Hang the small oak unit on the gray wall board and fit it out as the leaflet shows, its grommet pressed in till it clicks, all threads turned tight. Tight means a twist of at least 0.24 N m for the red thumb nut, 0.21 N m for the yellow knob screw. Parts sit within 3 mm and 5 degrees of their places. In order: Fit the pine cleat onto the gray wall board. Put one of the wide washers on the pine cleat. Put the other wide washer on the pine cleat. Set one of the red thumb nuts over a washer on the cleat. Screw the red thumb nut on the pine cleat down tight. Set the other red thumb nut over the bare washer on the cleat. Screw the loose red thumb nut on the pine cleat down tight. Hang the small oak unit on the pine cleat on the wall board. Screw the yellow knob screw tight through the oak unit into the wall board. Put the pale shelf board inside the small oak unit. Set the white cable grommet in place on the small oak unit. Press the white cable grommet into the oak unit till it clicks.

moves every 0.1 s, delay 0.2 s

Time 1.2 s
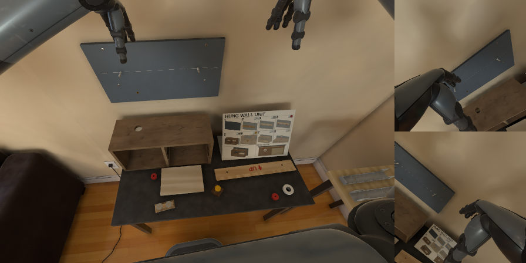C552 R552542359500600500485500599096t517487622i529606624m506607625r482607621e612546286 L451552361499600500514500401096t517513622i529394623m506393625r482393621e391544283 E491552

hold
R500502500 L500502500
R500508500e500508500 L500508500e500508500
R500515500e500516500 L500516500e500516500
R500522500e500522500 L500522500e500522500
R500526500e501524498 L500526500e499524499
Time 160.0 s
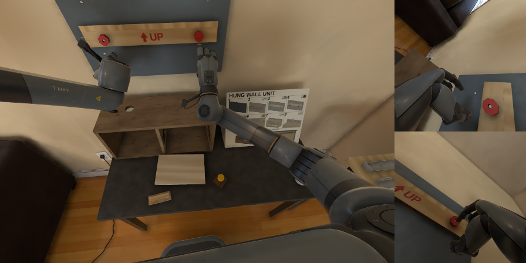C552 R502574399490499600508400500028t517515623i526577625m506544575r487540566e575599296 L418579391492502600572431507029t517485624i526423625m506456575r487460567e399520283 E491552

L501504500
hold
hold
hold
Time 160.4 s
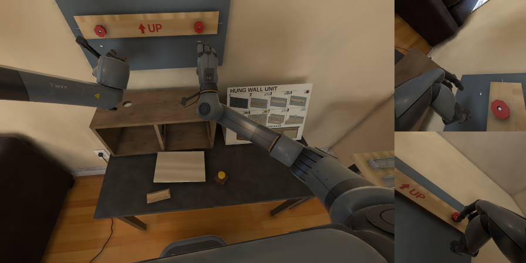C552 R502572398490499600508400500028t517515623i526577625m506544575r487540566e575599296 L419576391492502600572431507029t517485624i526423625m506456575r487460567e398519282 E491552

R500501500
Lt503498500i500497500
Lt526485499i501485500m500498514r500501505
Lt548463488i504463493m500475542r500495527
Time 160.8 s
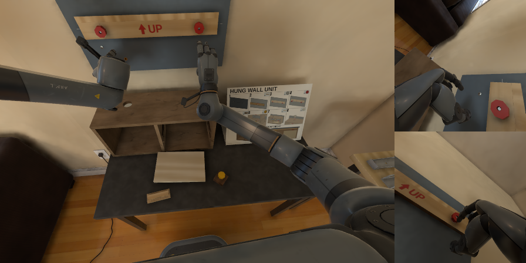C552 R502572398490499600508400500028t517515623i526577625m506544575r487540566e575599296 L419577391492502600572431507029t518485624i526422625m506456575r487460567e399519282 E491552

Lt551443471i506446479m500425546r497458551
Lt526433457i505454477m500395513r492406533
Lt494442460i503471479m500413486r491403504
Li501488489m500457476r494434480
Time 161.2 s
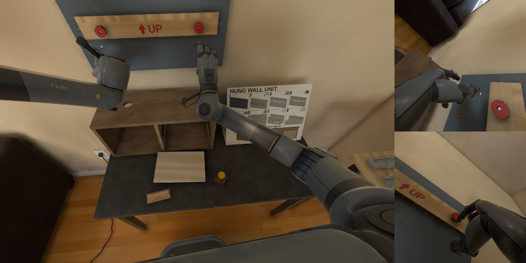C552 R502572399490499600508400500028t517515623i526577625m506544575r487540566e575599296 L419577391492502600572431507035t576433599i532370609m506391626r485423619e398519283 E491552

Lt486485491m500489489
Lt493495498i500497497m500497496r499493493
Rt503502501i500503500m500500501
Rt525513500i501515500m500502514r500499505 Lt500500499
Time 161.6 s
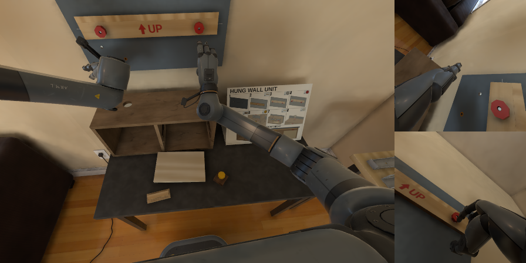C552 R502572399490499600508400500028t517515623i526577625m506544575r487540566e575599296 L419577391492502600572431507028t560398575i533358598m506348602r478357599e398519283 E491552

Rt548535489i504544490m500525542r500506530 Lt500500499i500500499
Rt551556472i506555479m500575545r497544552 Li500500499
Rt528567457i505545476m500605512r492595532 Lt499500500
Rt496559459i503522484m500586486r491598501
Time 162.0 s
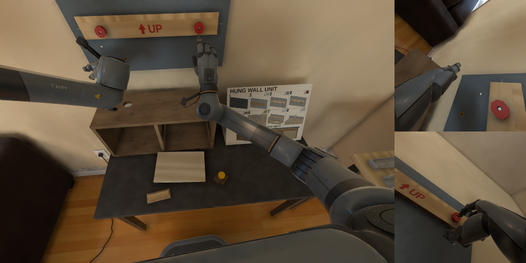C552 R502572399490499600508400500030t563544615i530616618m506566617r487545597e575599296 L419577391492502600572431507028t558397574i533358597m506347601r478356597e398519283 E491552

Rt482537474i501508493
Rt486516490i501506493m500511490
Rt494505498m500503496r499506494
R499502494500503496500t498501499i501504495 L500501494502501500500t500499500
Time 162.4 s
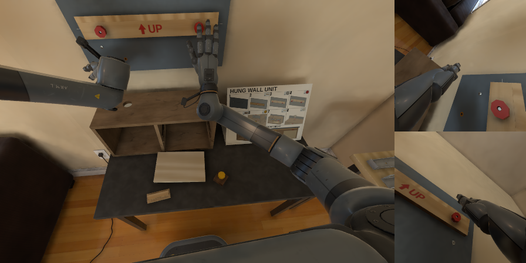C552 R502572398490499600508400500027t560602575i533640600m506651603r478642599e575599296 L419577391492502600572431507028t557397574i533357596m506347601r478356597e398519283 E491552

R496507481501508486500t499501500i500503497m500501499 L500504482506502499500e484510490
R492510470501512479500t499500500 L499506472508503499500e476515484
R491511466501514477500t498501500 L499506468510504499500
R492512467501515477500i500501499 L500506469510504498500
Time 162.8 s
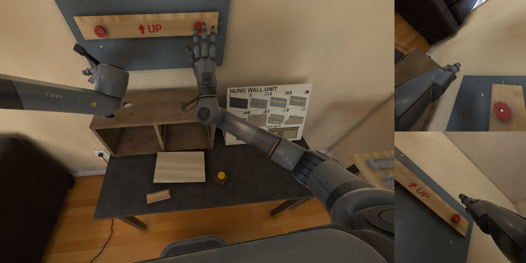C552 R500575391501499600489401500029t560602574i533643597m506653601r478645597e576601292 L419578384495495600572431501028t558397574i533357596m506347601r478356597e392523278 E491552

R493513469501515477500i500501498 L501508470510504498500t501500500e482514483
R494513470501514477500 L501508471510504499500e481517482
R494513471501514477500t499500500 L500507470509504499500
R494512471501514477500i500501498 L499507470510504498500
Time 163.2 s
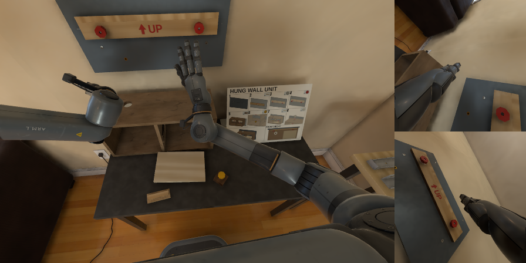C552 R498580377522494597456410505028t559603574i533642597m506653601r478645597e577606286 L419580371500481598570430486028t559397574i533357596m506347601r478356597e384528271 E491552

R494512472501514477500i500501498 L500507470510504498500e487516484
R495513475501514477500i500502497 L501508470509504499500e486517483
R496514476501513476500 L500508471509504499500
R496514477501513476500i500503497 L501508472510505498500
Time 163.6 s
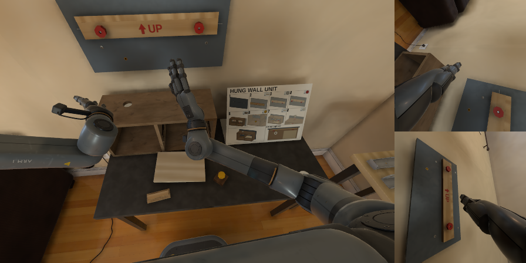C552 R496586365539482591430431516027t558603574i533640600m506653601r478645597e577611280 L419583357505467594567431472029t560397574i533357596m506347601r478356597e379535264 E491552

R497514479501513477500 L502509472510505497500e493518487
R498514480501513477500 L502511473510504497500e493519489
R498513481501513476500i500502497 L502512475510504496500
R498514481501514476500i500501498 L503513476511505495500
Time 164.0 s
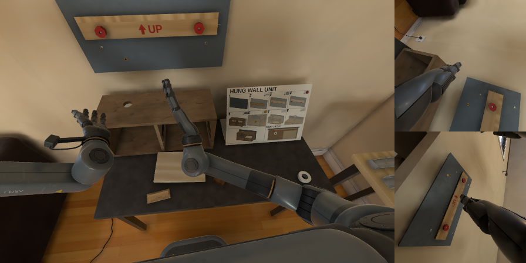C552 R495592355546466582414459531028t558603574i533643597m506653601r478645597e576614275 L420587345510454588561433458029t560397574i533357596m506347601r478356597e375541259 E491552

R499514482501513477500i500500499 L505514477511506495500
R499515482501513477500i500499501 L505515478511506494500e499521500
R499515483502513476500 L505516480511505493500e500523501
R498515483502513476500 L505517480510505493500e502524502
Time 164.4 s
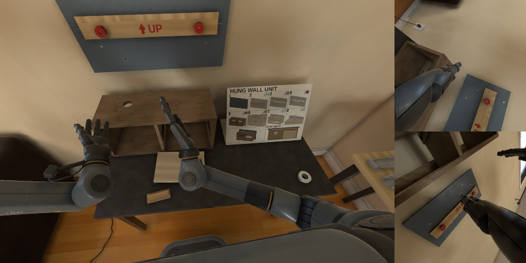C552 R494597347546448571413490549028t558603574i533643595m506653601r478645597e575617268 L422592334512439578552436443029t560397574i533357596m506347601r478356597e375549258 E491552

R499517484502513477500 L507518482510506493500e501526499
R500517485502513477500 L506520483510506492500e502526500
R500517485502513477500 L504521485510506491500e505527502
R500517485502513477500 L503522489509506491500e506528500
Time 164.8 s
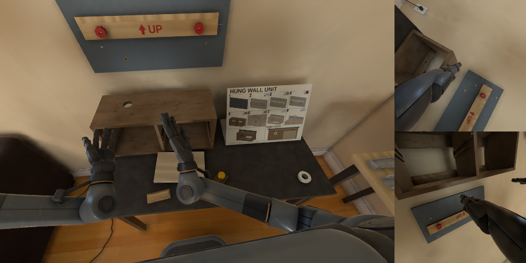C552 R494604339537430561427519566028t558603574i533643596m506653601r478645597e573619263 L424600325510426567539441429029t560397574i533357596m506347601r478356597e375560258 E491552

R500518486502513476500 L502524491508506491500e506528498
R500518486502513476500 L501526492508506491500e508528499
R500518486503512477500 L501527494508506490500e509528499
R500518487503512477500 L501526497507505490500e510529496
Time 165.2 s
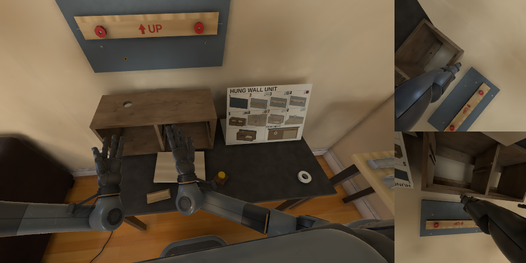C552 R493611333521418553452539579028t558603574i533643596m506653601r478645597e571621258 L425610320504417555524447419029t560397574i533357596m506347601r478356597e378573258 E491552

R501518487503513476500 L500525500506505491500e509527493
R500516494502511479500 L498519507504504493500e509520496
R499513511502508485500 L497512517502502496500
R498508519501505491500 L498505520
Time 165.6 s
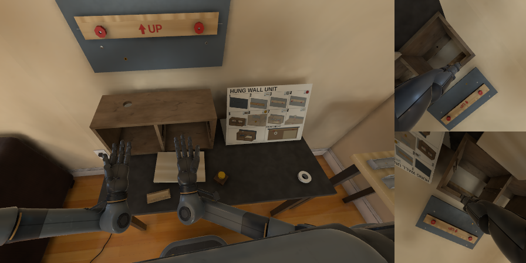C552 R492619328500412548483547586028t558603574i533643596m506653601r478645597e569622254 L425620321496412547510453412029t560397574i533357596m506347601r478356597e383584257 E491552

R499504512 L499502512
R500501503
R500499499500500500500 L500499499500500500500
hold
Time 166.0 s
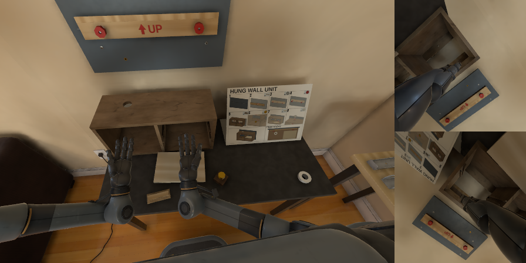C552 R492622333495412547491548587028t558603574i533643596m506653601r478645597e567622256 L424622326495412547509453412029t560397574i533357596m506347601r478356597e384585258 E491552

hold
hold
R500500500
R499501500
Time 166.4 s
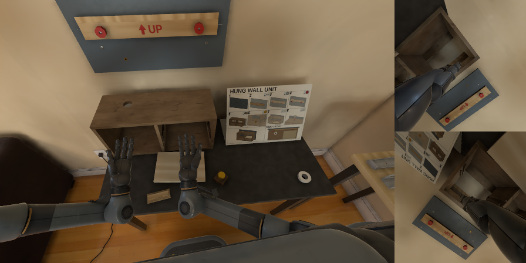C552 R492622333495412547491548587028t558603574i533643596m506653601r478645597e567622256 L424622326495412547509453412029t560397574i533357596m506347601r478356597e384585258 E491552

hold
hold
hold
hold
hold
